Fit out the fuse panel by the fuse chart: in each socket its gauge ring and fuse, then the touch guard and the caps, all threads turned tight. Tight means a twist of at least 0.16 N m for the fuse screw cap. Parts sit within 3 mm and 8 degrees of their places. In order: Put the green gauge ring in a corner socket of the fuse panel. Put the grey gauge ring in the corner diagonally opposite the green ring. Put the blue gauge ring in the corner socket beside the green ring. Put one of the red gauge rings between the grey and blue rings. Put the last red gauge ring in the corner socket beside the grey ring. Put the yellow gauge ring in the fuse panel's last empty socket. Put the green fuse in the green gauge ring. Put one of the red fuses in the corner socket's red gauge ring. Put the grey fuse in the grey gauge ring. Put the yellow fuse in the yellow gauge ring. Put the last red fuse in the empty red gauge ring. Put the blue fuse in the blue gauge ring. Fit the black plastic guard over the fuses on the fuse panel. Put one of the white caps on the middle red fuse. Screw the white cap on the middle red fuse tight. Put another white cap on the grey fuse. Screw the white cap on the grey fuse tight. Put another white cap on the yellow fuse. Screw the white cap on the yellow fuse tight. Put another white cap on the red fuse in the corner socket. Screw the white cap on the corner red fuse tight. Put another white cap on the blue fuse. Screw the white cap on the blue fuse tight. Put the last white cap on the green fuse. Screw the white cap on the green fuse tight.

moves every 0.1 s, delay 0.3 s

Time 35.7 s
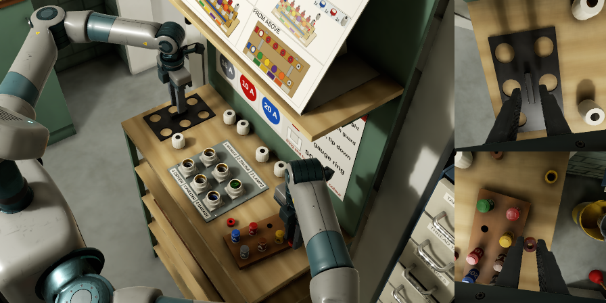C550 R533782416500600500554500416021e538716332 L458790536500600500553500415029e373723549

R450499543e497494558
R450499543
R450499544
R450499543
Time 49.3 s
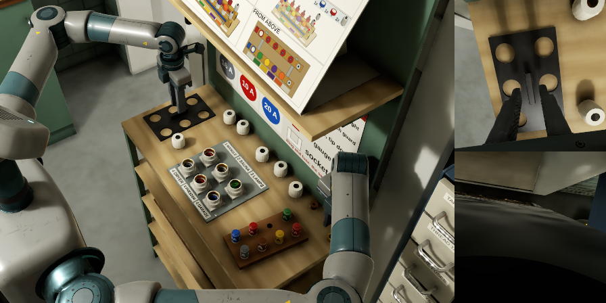C550 R563790424503600502554500416040e539721339 L458790536501600500553500415029e373723549

hold
R498499500
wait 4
R499511499
R499521499
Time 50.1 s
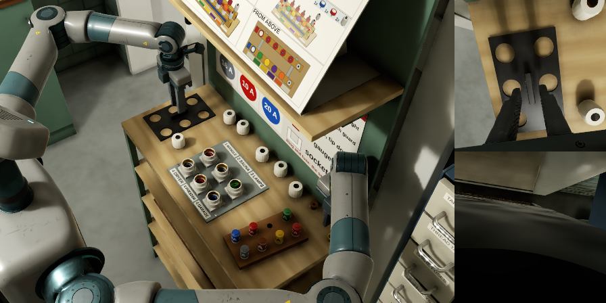C550 R563790424503600502554500416040e539721339 L458790536501600500553500415029e373723549

R499525499
R499520499
R499511499
hold
hold
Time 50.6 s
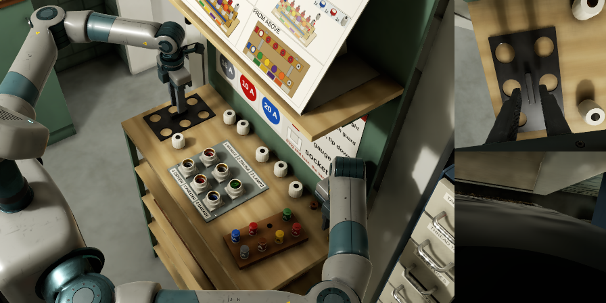C550 R563797424503600502554500416040e539725340 L458790536501600500553500415029e373723549

hold
R500499499500500500460
hold
hold
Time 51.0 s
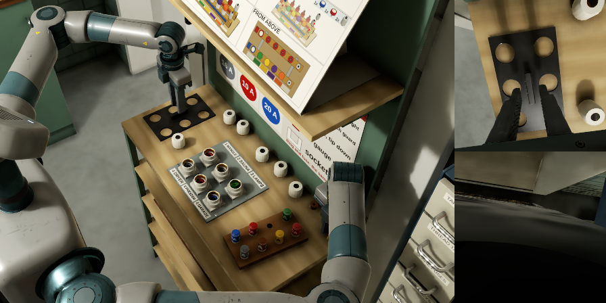C550 R563799424503600502554500416040e539725339 L458790536501600500553500415029e373723549

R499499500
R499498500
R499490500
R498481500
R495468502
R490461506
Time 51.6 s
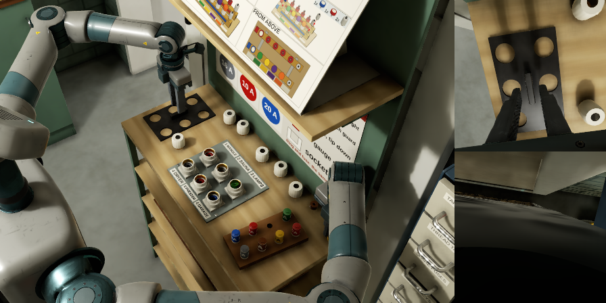C550 R563799424503600502554500416021e539725340 L458790536501600500553500415029e373723549

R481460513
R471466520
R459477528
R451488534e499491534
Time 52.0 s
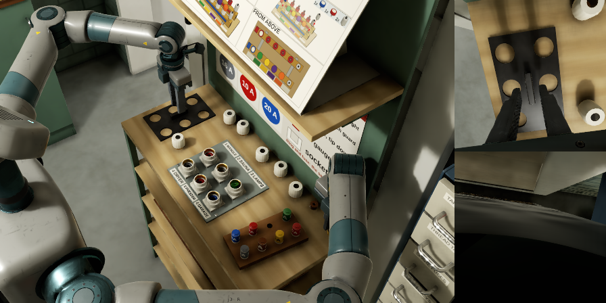C550 R561788425503600503554500416022e539720341 L458790536500600500553500415029e373723549

R446495537e498493538
R445498539e497495540
R444499538e495496544
R444499538
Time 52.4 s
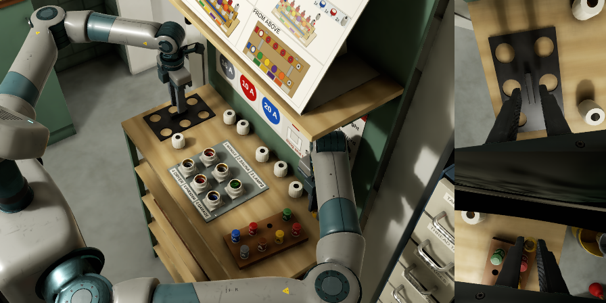C550 R548781435503600502554500416021e539716350 L458790536500600500553500415029e373723549

R445499538
R445499539 L500498499
R445499539
R445499538
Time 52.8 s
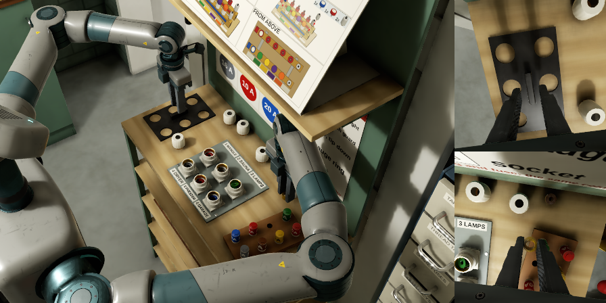C550 R531781447503600502554500416021e538714361 L457791537500600500553500415029e373723549

R445499538
R446501537
R450505534
R457510529e481503540
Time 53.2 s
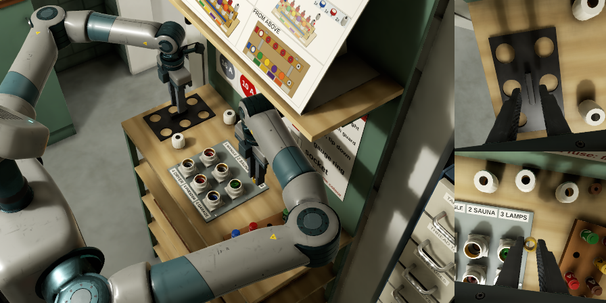C550 R512781461503600502554500416021e534714378 L458790537501600500553500415029e373723549

R471513519
R484512510
R494508503
hold
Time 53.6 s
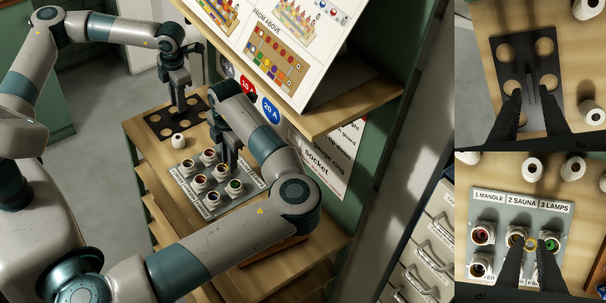C550 R494783474503600502554500416021e526714396 L457790537501600500553500415029e373723549

hold
hold
R500504499
R500509499
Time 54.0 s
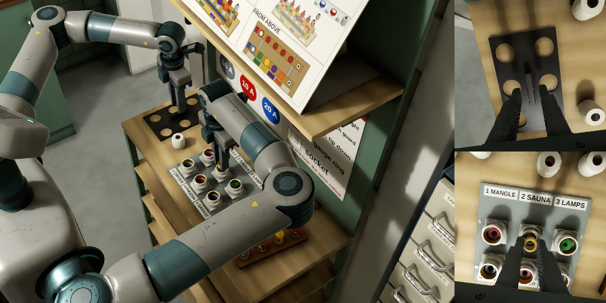C550 R491786476503600502554500416021e525715397 L458790537501600500553500415029e373723549

R500511499
R500508499
R500504498
hold
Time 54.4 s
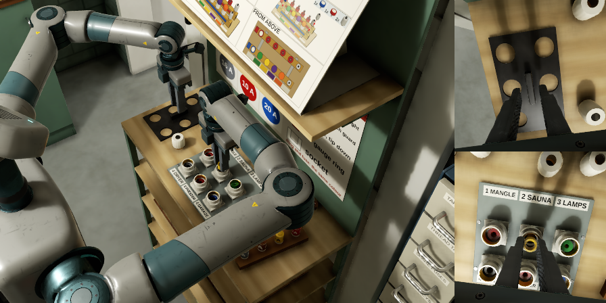C550 R491789476503600502554500416021e525717398 L458790537501600500553500415029e373723549

R500500498
hold
hold
hold
R500499499500500500510
